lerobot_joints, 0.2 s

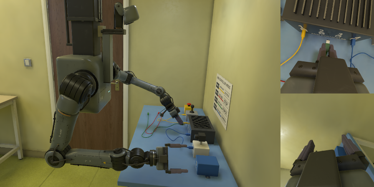R joints -24 -3 -1 121 -6 -6 60, 498 -197 202, 99 10 3, 8 -45 -89, 94. L joints 13 72 -31 97 -35 -21 86, 529 490 85, 60 0 -80, 0 -100 0, 14. Torso joints 461. Base. Camera 398 -1043 720, -12 96 -27, 99 13 2
{"right_j1.pos": -24.4, "right_j2.pos": -3.2, "right_j3.pos": -1.4, "right_j4.pos": 121.4, "right_j5.pos": -6.1, "right_j6.pos": -5.6, "right_j7.pos": 60.2, "right_grip.pos": 100, "left_j1.pos": 12.7, "left_j2.pos": 72.5, "left_j3.pos": -31.5, "left_j4.pos": 96.5, "left_j5.pos": -34.8, "left_j6.pos": -21.3, "left_j7.pos": 86.4, "left_grip.pos": 15, "t1.pos": 460.6, "forward.pos": 0.0, "left.pos": 0.0, "turn_left.pos": 0.0}

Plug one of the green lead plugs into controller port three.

{"right_j1.pos": -24.4, "right_j2.pos": -3.2, "right_j3.pos": -1.4, "right_j4.pos": 121.4, "right_j5.pos": -6.1, "right_j6.pos": -5.6, "right_j7.pos": 60.2, "right_grip.pos": 100, "left_j1.pos": 13.1, "left_j2.pos": 70.2, "left_j3.pos": -32.2, "left_j4.pos": 96.6, "left_j5.pos": -34.2, "left_j6.pos": -23.4, "left_j7.pos": 85.3, "left_grip.pos": 7, "t1.pos": 460.5, "forward.pos": 0.1, "left.pos": 0.0, "turn_left.pos": 0.0}
